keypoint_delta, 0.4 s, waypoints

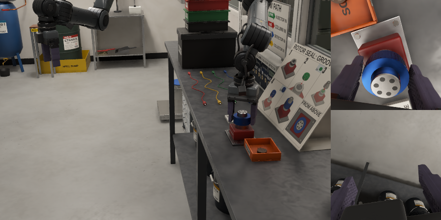R -459 380 1541, 0 100 0, -56 0 83, 94. L 248 530 1259, 0 100 0, -91 0 42, 65. Base. Camera 602, -1 36 93, 100 2 0

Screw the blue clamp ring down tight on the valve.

R500500500 L500500501505500420496500578 B500500500
